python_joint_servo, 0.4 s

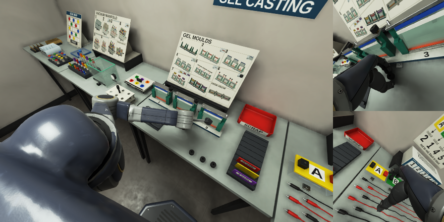R joints 80 66 -63 111 62 -87 17, 452 -360 203, 0 0 -100, 100 0 0, 96, tips 15 -12 123, 21 106 124, 4 106 125, -13 107 122, -28 104 102. L joints 53 63 -105 104 20 -83 92, 491 228 17, 3 2 -100, -86 -51 -4, 28, tips 15 -25 124, 24 -67 125, 6 -67 125, -10 -40 66, -22 -39 60. Torso joints 558. Base. Head 37 49. Camera 95 47 617, 52 40 -75, 60 -80 0
right.servo_j([1.401, 1.149, -1.103, 1.940, 1.077, -1.518, 0.299])
right.gripper.move(0.096)
right.move_thumb(0.015, -0.012, 0.123)
right.move_index(0.021, 0.106, 0.124)
right.move_middle(0.004, 0.106, 0.125)
right.move_ring(-0.013, 0.107, 0.122)
right.move_little(-0.028, 0.104, 0.102)
left.servo_j([0.928, 1.094, -1.839, 1.814, 0.347, -1.450, 1.607])
left.gripper.move(0.028)
left.move_thumb(0.015, -0.025, 0.124)
left.move_index(0.024, -0.067, 0.125)
left.move_middle(0.006, -0.067, 0.125)
left.move_ring(-0.010, -0.040, 0.066)
left.move_little(-0.022, -0.039, 0.060)
torso.move(0.558)
base.move(0.000, 0.000, 0.000)
head.move(0.647, 0.850)

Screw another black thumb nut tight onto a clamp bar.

right.servo_j([1.399, 1.149, -1.104, 1.938, 1.075, -1.518, 0.299])
left.servo_j([0.929, 1.088, -1.845, 1.806, 0.340, -1.442, 1.609])
left.gripper.move(0.006)
left.move_thumb(0.015, -0.029, 0.124)
left.move_index(0.024, -0.060, 0.125)
left.move_middle(0.006, -0.059, 0.125)
left.move_little(-0.021, -0.039, 0.059)
